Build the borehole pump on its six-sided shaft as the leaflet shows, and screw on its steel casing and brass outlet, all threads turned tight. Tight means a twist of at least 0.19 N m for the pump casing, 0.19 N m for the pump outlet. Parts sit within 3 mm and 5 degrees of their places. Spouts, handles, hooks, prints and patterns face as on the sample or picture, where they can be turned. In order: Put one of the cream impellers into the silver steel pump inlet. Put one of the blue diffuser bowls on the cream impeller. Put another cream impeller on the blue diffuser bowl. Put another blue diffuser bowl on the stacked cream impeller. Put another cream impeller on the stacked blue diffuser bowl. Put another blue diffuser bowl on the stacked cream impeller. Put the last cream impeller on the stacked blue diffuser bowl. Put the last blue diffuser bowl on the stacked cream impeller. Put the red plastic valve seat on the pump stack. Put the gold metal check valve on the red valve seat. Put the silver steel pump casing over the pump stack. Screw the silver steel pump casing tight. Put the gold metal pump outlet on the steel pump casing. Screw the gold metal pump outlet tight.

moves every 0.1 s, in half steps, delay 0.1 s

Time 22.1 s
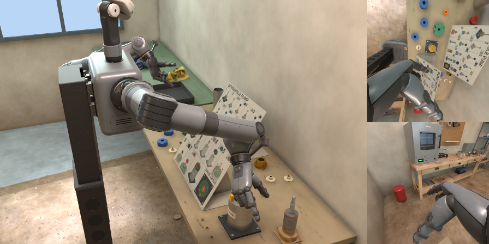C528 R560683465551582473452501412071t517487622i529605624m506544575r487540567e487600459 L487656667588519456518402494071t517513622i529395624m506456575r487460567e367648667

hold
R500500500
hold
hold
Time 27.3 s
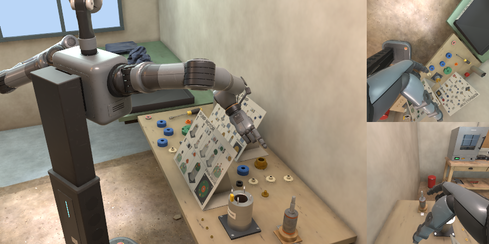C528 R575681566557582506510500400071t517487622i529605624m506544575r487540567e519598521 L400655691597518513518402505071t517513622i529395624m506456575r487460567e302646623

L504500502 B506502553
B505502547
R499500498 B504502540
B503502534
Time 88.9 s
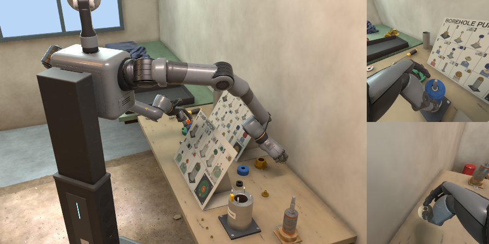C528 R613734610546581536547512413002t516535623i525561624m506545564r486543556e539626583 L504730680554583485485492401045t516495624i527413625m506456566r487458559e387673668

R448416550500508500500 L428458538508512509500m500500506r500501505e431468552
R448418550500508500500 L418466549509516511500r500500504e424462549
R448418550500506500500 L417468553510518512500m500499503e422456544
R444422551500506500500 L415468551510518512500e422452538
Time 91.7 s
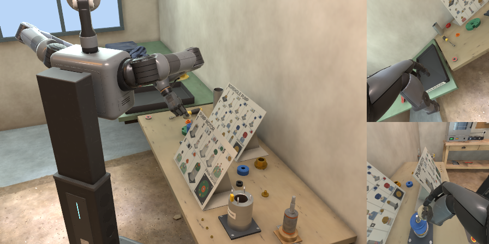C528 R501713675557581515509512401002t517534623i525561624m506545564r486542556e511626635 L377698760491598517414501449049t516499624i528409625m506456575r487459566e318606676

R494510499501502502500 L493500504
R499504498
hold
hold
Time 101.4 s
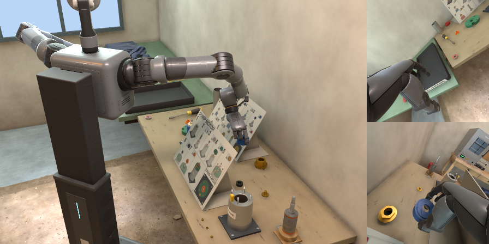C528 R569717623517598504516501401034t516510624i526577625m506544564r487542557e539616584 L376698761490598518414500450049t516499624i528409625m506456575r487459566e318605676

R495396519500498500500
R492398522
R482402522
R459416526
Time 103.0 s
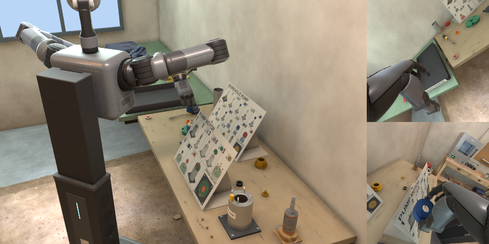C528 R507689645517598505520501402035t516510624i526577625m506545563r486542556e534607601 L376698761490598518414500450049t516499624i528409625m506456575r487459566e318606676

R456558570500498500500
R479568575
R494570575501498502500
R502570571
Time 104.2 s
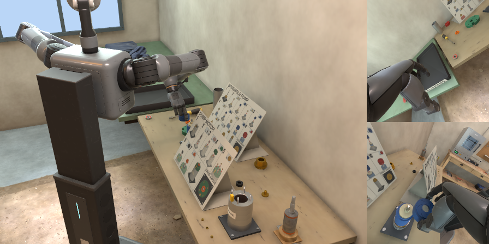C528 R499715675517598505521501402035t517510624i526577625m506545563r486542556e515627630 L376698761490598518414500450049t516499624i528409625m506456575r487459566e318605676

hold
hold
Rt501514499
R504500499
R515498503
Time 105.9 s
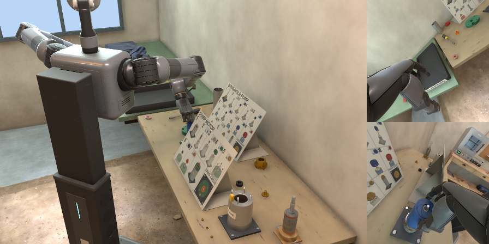C528 R509727678516599504522501402035t517510624i526577625m506545563r486542556e513634631 L376698761490598518414500450049t516499624i528409625m506456575r487459566e318605676

Rt501503500i500496500
Rt500499500i500501500
R499500498t500499500i500501500
R497486500t500498500i500502500
R497468500t500498500i500502500
R497446503t500495500i501507500m500500502r500499502
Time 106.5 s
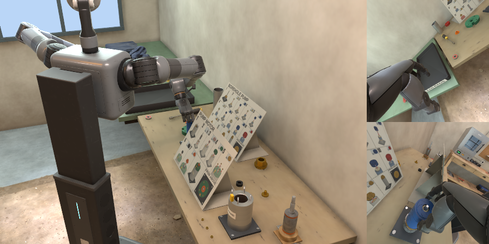C528 R508726678516599504522501402038t516508624i527580625m506545563r486542556e513633631 L376698761490598518414500450049t516499624i528409625m506456575r487459566e318606676

R502428509500502497500t500492500i501511500m500499506r500499505
R519422523499504493500t500495500m500498507r500499505
R538422536500504490500t500498500m500499507r500499506
R546422540501506489500m500500505r500499505
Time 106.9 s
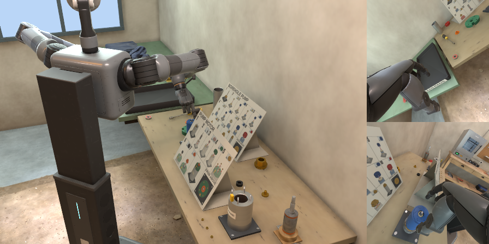C528 R510711680519598505521501402050t516501624i527590625m506544569r487541560e515625631 L376698760490598518414500450049t516499624i528409625m506456575r487459566e318605676

R551422531501506486500m500501504r500499504
R556428498501506486500r500500503
R556438461503508485500
R551454432503508485500
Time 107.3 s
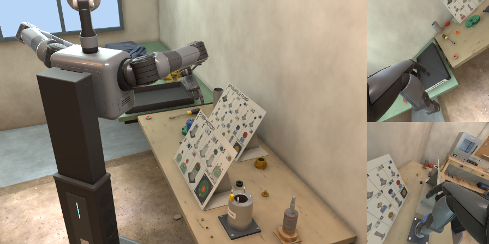C528 R521694685528596504517500401050t516501624i528591625m506544574r487540566e516617631 L375698761490598518414500450049t516499624i528409625m506456575r487459566e318605676

R545470413501506486500
R539480406500506487500
R536480405500506490500
R537482407500506490500
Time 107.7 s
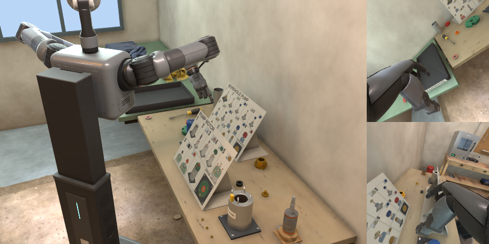C528 R532686668538592505512500401050t516501624i528591625m506544575r487540567e527608616 L376698760490598518414500450049t516499624i528409625m506456575r487459566e318605676

R537482407500506487500
R534482410500506487500
R531484418500506490500
R523488440
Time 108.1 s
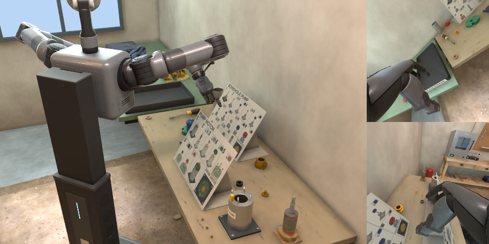C528 R540682647547588504508501400050t516501624i528591625m506544575r487540567e534602599 L376698761490598518414500450049t516499624i528409625m506456575r487459566e318605676

R515492462499502496500
R507498484
hold
R500500500
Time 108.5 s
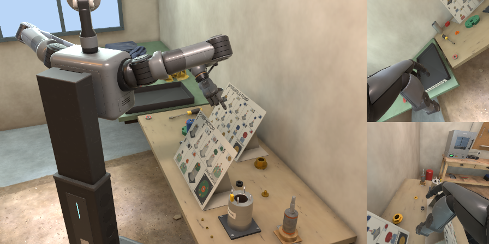C528 R544680638550587503506500400050t516501624i528591625m506544575r487540567e536600590 L376698760490598518414500450049t516499624i528409625m506456575r487459566e318605676

hold
B501500499
R500500500 B505500493
B512500480
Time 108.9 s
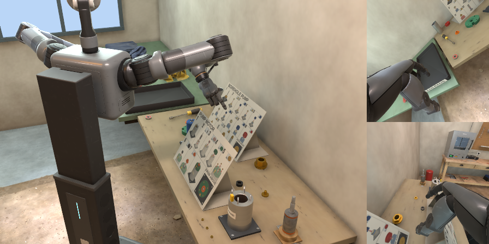C528 R544680638550587503506500400050t516501624i528591625m506544575r487540567e536600590 L376698761490598518413500450049t516499624i528409625m506456575r487459566e319605677

R503502503 L505502503 B521499464
B529499450
R510506502 B536498441
L508502504 B541498435
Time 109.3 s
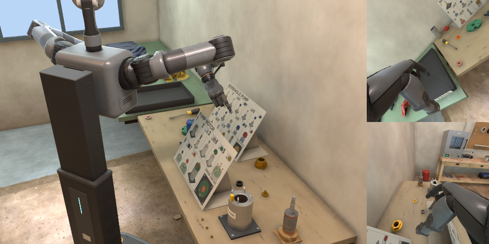C528 R552680632550586498496500400050t516501624i528591625m506544575r487540567e540600585 L397698770492598519409501458049t516499624i528409625m506456575r487459566e332605692

R503502497500502500500 L506500501 B544497430
B545497428
L500498497500502500500 B544497428
B542497433
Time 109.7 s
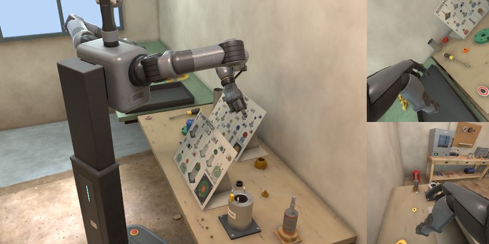C528 R570680616549586487474500403050t516501624i528591625m506544575r487540567e548600573 L448698785496598520402500479049t516499624i528409625m506456575r487459566e367606722

B538497439
B533498449
R499498498e501496507 L496498498 B526499461
Re501494507 L492496499 B518499474
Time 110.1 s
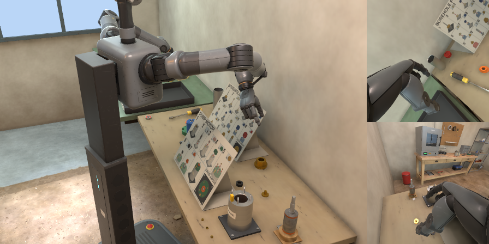C528 R585681597544587477455500411050t516501624i528591625m506544575r487540567e553600560 L500698788500598520400500500049t516499624i528409625m506456575r487459566e409606744

B509499486
R491496502 L490498500
hold
hold
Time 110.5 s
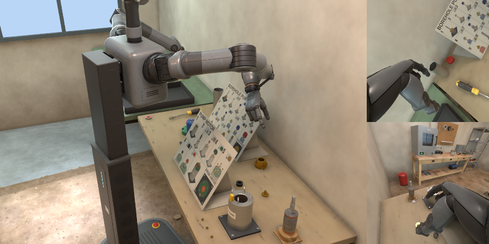C528 R586681595544587476452500412050t516501624i528591625m506544575r487540567e554600559 L508698788501598521400500504049t516499624i528409625m506456575r487459566e414606746

L500500500500498500500
hold
L503500500
hold
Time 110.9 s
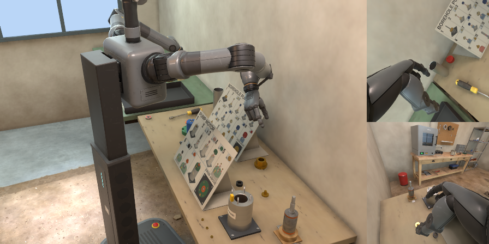C528 R586680595544586476452500412050t516501624i528591625m506544575r487540567e554600559 L507698788501598521400500503049t516499624i528409625m506456575r487459566e414606746

hold
hold
B500500500
R500504500 L500504500
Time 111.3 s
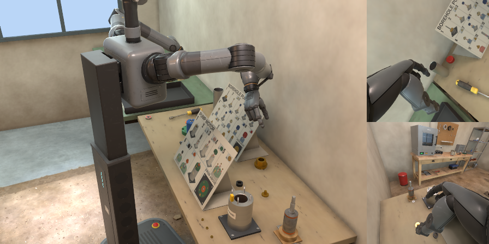C528 R586680594544586476452500413050t516501624i528591625m506544575r487540567e554600559 L507698788501598521400500503049t516499624i528409625m506456575r487459566e414606746

R500516500e500516500 L500516500e500516500
R500530500e500532500 L500530500e500532500
R500542500e500542500 L500542500e500542500
R500550500e503546503 L500550500e503546500
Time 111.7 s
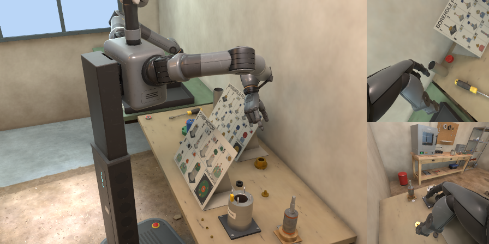C528 R586685594544586476452500413050t516501624i528591625m506544575r487540567e554606559 L507703788501598521400500503049t516499624i528409625m506456575r487459566e414611746

R500550500e501544502 L500550500e503546500
R501544502e500542500 L500544500e501544502
R500540500e500542500 L500540500e500542500
R499540498e500540500 L500540500e500540500
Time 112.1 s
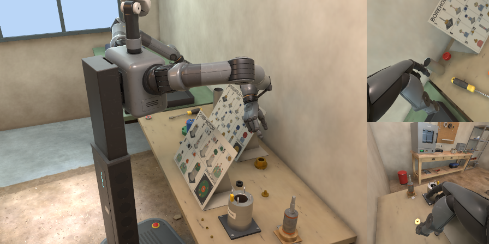C528 R586695595544586476452500413050t516501624i528591625m506544575r487540567e554613559 L507712788501598521400500503049t516499624i528409625m506456575r487459566e414619746

R500540500e500540500 L500540500e501540502
R500536500e500538500 L500536500e500538500
R500536500e499538498 L500538500e500538500
R500538500e499540498 L500538500e499538498
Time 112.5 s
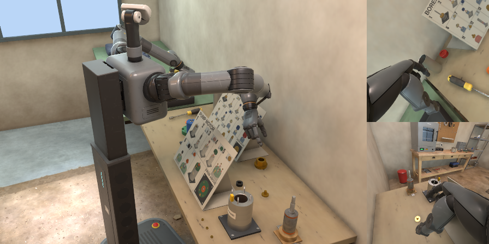C528 R586704595544586476452500413050t516501624i528591625m506544575r487540567e554622559 L507721788501598521400500503049t516499624i528409625m506456575r487459566e414628746

R500530500e497538497 L499528498e496538498
R499514498e497522497 L499514498e493522498
R499502498
hold
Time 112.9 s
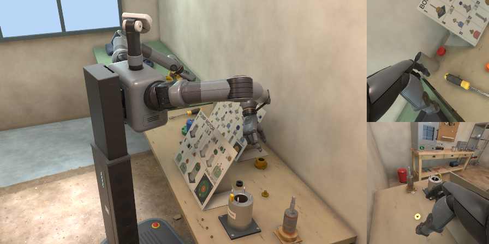C528 R586710595544586476452500412050t516501624i528591625m506544575r487540567e554629559 L507728788501598521400500503049t516499624i528409625m506456575r487459566e414635746

hold
hold
L503500500
L515494496500502500500t500502500i500498500
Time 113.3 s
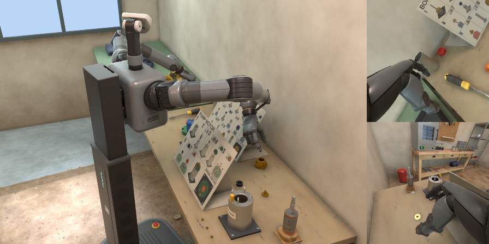C528 R586710594544586476452500412050t516501624i528591625m506544575r487540567e554629559 L507727788501598521400500503049t516499624i528409625m506456575r487459566e414635746

L531484487502506499500
L555472478503508497500
L575464472505512496500
L590464468507514496500
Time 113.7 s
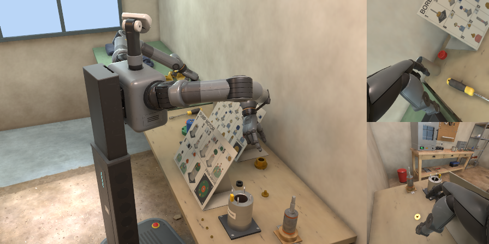C528 R586710595544586476452500412050t516501624i528591625m506544575r487540567e554629559 L514724785502598521400501506052t516500623i528408625m506456575r487459566e417635746

L593472465507514496500
L594494464506516495500e568512504
L592522463506518495500e578518501
L583550465506516495500
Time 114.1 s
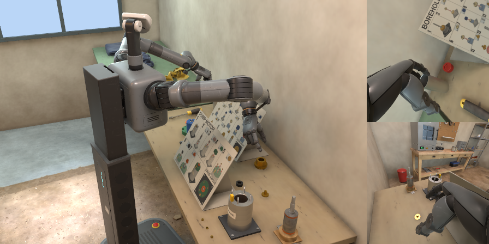C528 R586710594544586476452500412050t516501624i528591625m506544575r487540567e554629559 L537720777509596526402504520052t516501623i528408625m506456575r487459566e434638747

L573570469507514496500
L567580471507514496500
L562582472506514495500
R500500500 L561580473505514496500
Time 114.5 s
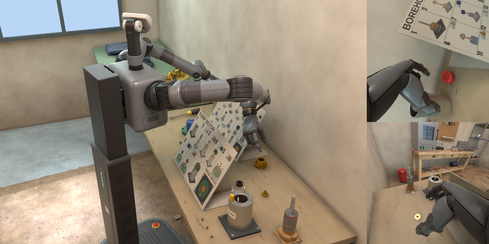C528 R586710594544586476452500412050t516501624i528591625m506544575r487540567e554629559 L554734770514595529405505531052t516501623i528408625m506456575r487459566e450650745

L555572478505512496500
L539552484505508496500
L524534491503506497500
L510516497
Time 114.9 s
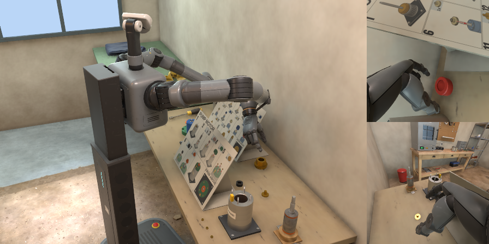C528 R586710595544587476452500412050t516501624i528591625m506544575r487540567e554629559 L565748765519593531408506539052t516501623i528408625m506456575r487459566e460661740

L503508497
hold
hold
L500500500
